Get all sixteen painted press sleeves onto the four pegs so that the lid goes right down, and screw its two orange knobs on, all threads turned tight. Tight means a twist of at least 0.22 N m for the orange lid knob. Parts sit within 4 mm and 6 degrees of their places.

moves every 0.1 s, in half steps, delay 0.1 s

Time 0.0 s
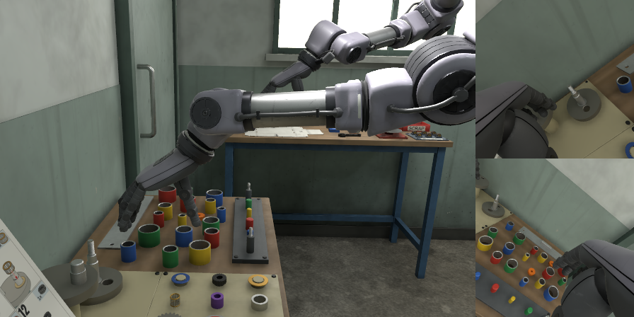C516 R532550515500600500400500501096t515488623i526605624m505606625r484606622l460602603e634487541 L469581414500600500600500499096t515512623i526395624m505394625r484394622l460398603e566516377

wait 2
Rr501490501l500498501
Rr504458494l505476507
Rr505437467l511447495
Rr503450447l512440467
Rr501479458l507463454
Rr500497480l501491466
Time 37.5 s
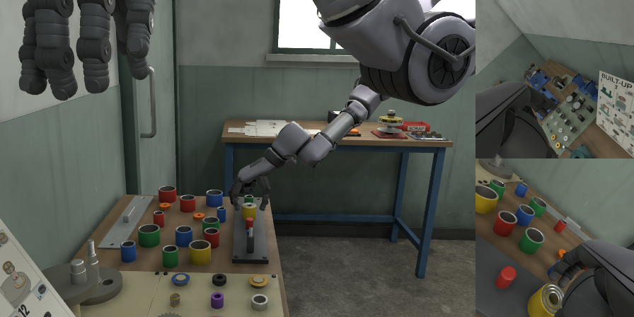C516 R512613511496600500400496501054t515513624i524581626m505581626r489540565l473538559e603528545 L476511325500600500522500598096t515512623i526395624m505394625r484394622l460398603e549509364

R476442503501498498500t500505500i500495500m500494500
R454454502501494498500t500505500
R439492503500492500500t500505500i500495500m500494500
R436530504500492500500t500504500i500496500
R444542502500494500500t500502500i500498500m500498499
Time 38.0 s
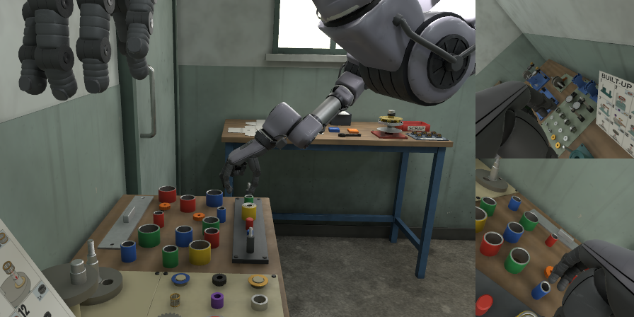C516 R501604512497600500400497497041t515518624i523575626m505574626r489540566l473538559e590527552 L476511325500600500522500598096t515512623i526395624m505394625r484394622l460398603e549509364

R456534500502494501500t501510498i500494499m500494498r500500498l500500499
R469524502t500501500i500499500m500500499r500499500l500500501
R482516502499498502500m500502500r500500501l500500501
Rm500503501r500500501
hold
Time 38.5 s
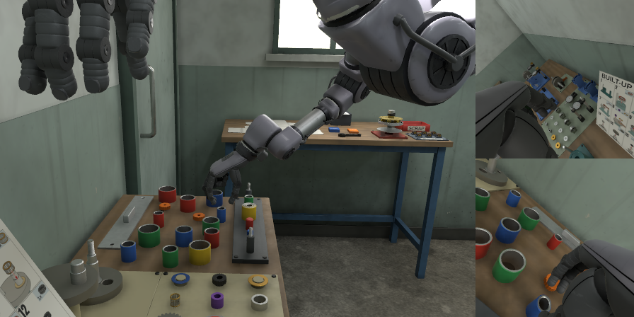C516 R492611512497600499400496493036t515521624i523573625m505573625r489540566l473538560e586533548 L476511325500600500522500598096t515512623i526395624m505394625r484394622l460398603e549509364

R500500500
hold
R500502500t500502500i500498500m500499500
R500512500t500503500l500500499
R500524500t501510498i500495499m500496499r500500499l500500498
R501530498t500502500i500499500m500498500r500499500l500500499
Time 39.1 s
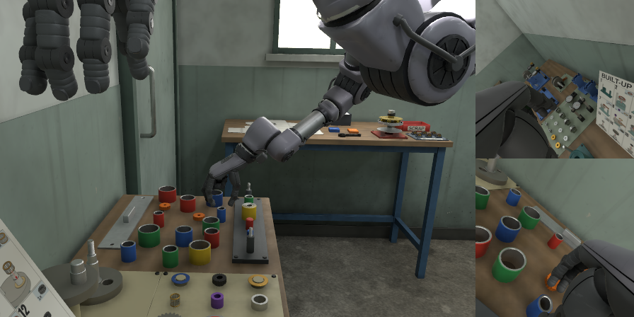C516 R492614512497600500400496493031t515525624i523570625m505571625r489540566l473538559e586534546 L476511325500600500522500598096t515512623i526395624m505394625r484394622l460398603e549509364

R498528499t500506499i500496499m500497499r500500499
R500520500t499497501i500500501m500500501r500500501l500500501
R500512500t500501501i500497501m500497501
Rt500502501i500496501m500496501
Rt500504500i499493500m500495500
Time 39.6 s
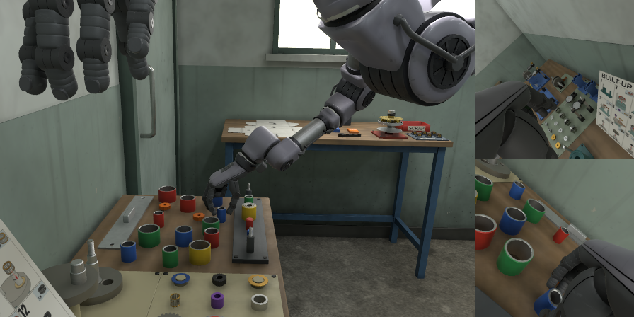C516 R492619512496600499400496493024t515527625i522566626m505567626r489540566l473538559e587537542 L476511325500600500522500598096t515512623i526395624m505394625r484394622l460398603e549509364

Rt500505500i499492500m500494500
R500500500501500498500t500501500i500497499m500494500
Rt500502499i500496498m500498499
Rt502519494i499489496m500493496r500500498l500500499
Rt504533487i499483494m500488493r500500497l500500497
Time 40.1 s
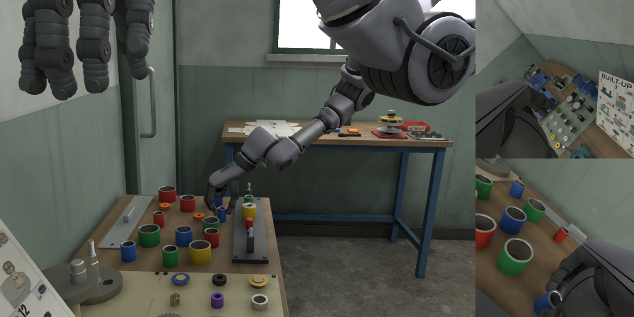C516 R492619512497600500400497493018t515528624i522561625m505562625r489540566l473538559e587537542 L476511325500600500522500598096t515512623i526395624m505394625r484394622l460398603e549509364

Rt504536484i498481493m500485493r500500497
Rt504534485r500500497l500500497
Rt504530487i499482493m500487494r500500497l500500498
R500498500t505527489i499483494m500487494r500500497l500500498
R500490500r500500497l500500498
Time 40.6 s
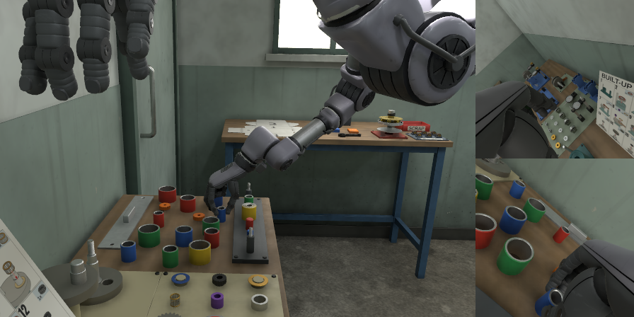C516 R492619512497600500400497493016t514531624i522561626m505562625r489540561l473538555e587537542 L476511325500600500522500598096t515512623i526395624m505394625r484394622l460398603e549509364

R501482498r500501497l500501498
R505472489500496500500
R514466473500492500500t504528489r500501498l500501498
R529468449500486500500t504531487i498481493m500486494r500501498
R541476428500480500500t505535484i498479491m500484492l500501498
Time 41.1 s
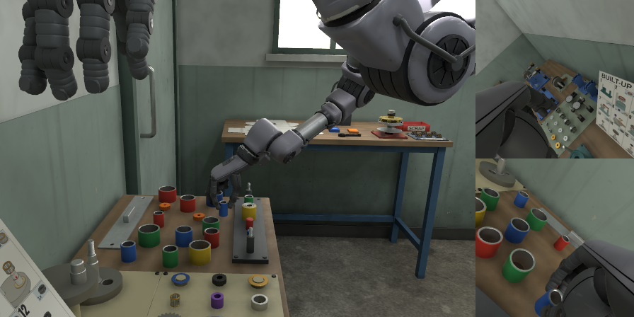C516 R495611507497600500401497487016t515531624i522562626m505562625r488541557l473539552e590536543 L476511325500600500522500598096t515512623i526395624m505394625r484394622l460398603e549509364

R545480416500476500500t505538481i498477490m500482491r500501499
R545480416500476500500r500501499l500501499
R540480426498478499500
R537482431498478499500t507538482
R530486440498482499500
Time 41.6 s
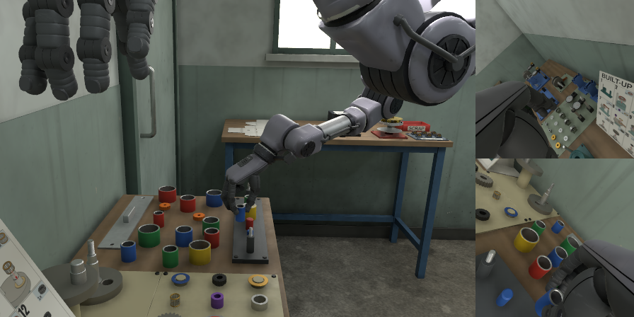C516 R507606485497600500406497466016t514531624i522561626m505562625r488543556l472540551e604542525 L476511325500600500522500598096t515512623i526395624m505394625r484394622l460398603e549509364

R525488451498486499500
R516492470500490500500
R509494484
R505498493
hold
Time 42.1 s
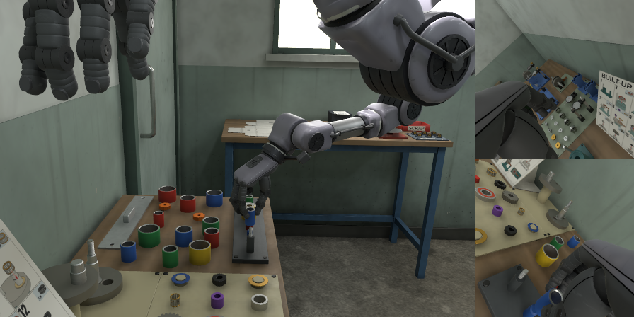C516 R511604477497600499409497459016t514531624i522561626m505562625r488543556l472540551e609544516 L476511325500600500522500598096t515512623i526395624m505394625r484394622l460398603e549509364

R500500500
hold
R500502500
R500512500494500501500
R503522500492500501500
R502522501
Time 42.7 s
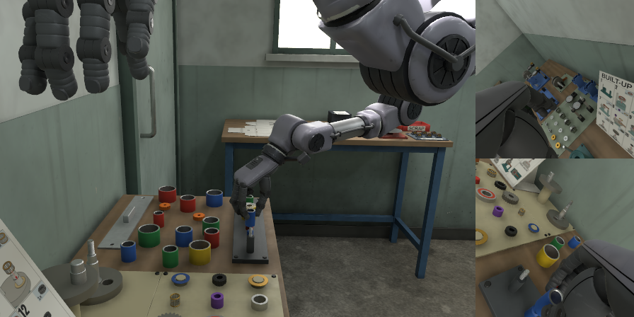C516 R511606477497600497409496459016t514531624i522561626m505562625r488543556l472540551e609543517 L476511325500600500522500598096t515512623i526395624m505394625r484394622l460398603e549509364

R500518500
R498520499
R500524500
R500526500
R500524500t505530488i499483494m500486494
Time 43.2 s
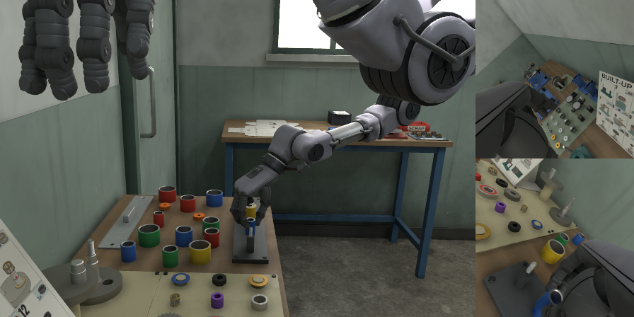C516 R511612477496600495409495460016t514531624i522561626m505562625r488543556l472540551e608544516 L476511325500600500522500598096t515512623i526395624m505394625r484394622l460398603e549509364

R500518500t502511497i500494498m500495498
R500510500t500499500i500501500m500501500
R500504500
hold
Rt500500499i500501500m500501500
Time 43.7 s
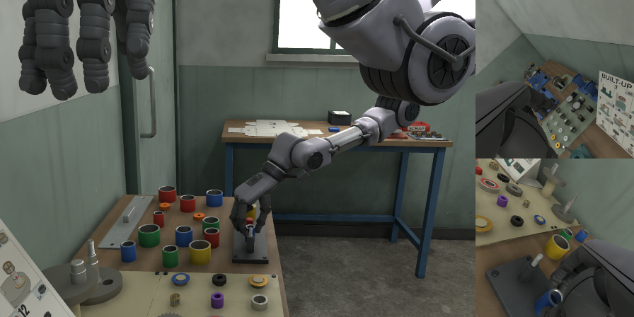C516 R511616477496600495409495460021t514528624i522564626m505564625r488543556l472540551e607545515 L476511325500600500522500598096t515512623i526395624m505394625r484394622l460398603e549509364

Rt500498500i500503500m500503500
Rt500494500i501508500m500507500r500499503l500499502
Rt500492500i501509499m500510500r500499505l500499504
Rm500506500r500499505l500499504
Rt501497500m500502500r500499506l500499505
Rr500499505l500499504
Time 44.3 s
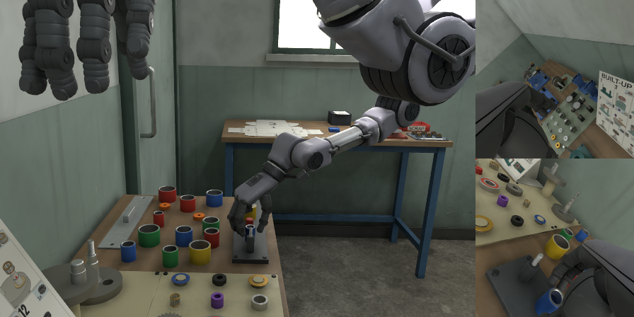C516 R511616477496600495409495460038t514520624i523573625m505574625r488541561l473539555e607545515 L476511325500600500522500598096t515512623i526395624m505394625r484394622l460398603e549509364

R500490500r500499504l500499504
R500478500t500498500i500502500m500502500
R496458499t500496500i500504500m500504500
R486446495
R456456489
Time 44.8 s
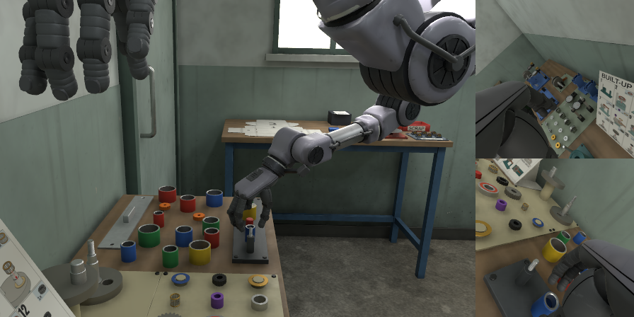C516 R511609477496600495409495460044t515518624i523576625m505576625r489540566l473538559e608544517 L476511325500600500522500598096t515512623i526395624m505394625r484394622l460398603e549509364

R425476481
R404492473501500498500
R402506472503500500500
R404510473
R402510475
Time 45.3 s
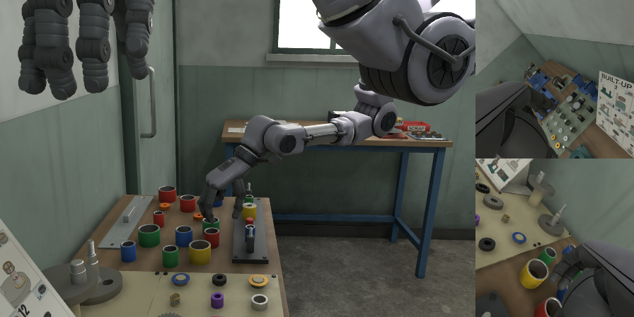C516 R489606471497600496409496460046t515516624i523577625m505577625r489540566l473538559e585553512 L476511325500600500522500598096t515512623i526395624m505394625r484394622l460398603e549509364

R401510474
R404510473502500501500
R404510473
R404510476503500500500
R407510476
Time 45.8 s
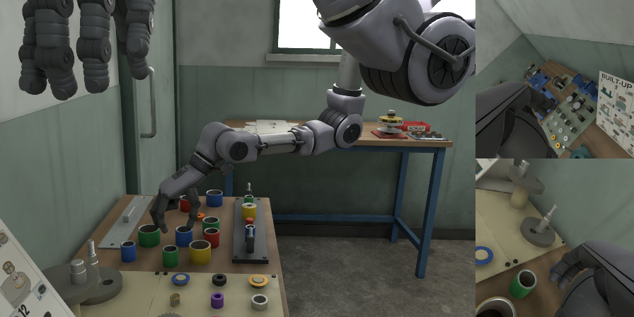C516 R462609464497600497409496459046t515516624i523577625m505577625r489540566l473538559e559556500 L476511325500600500522500598096t515512623i526395624m505394625r484394622l460398603e549509364

R411508476
R428508481
R446506486
R464504489502500501500
R477502494
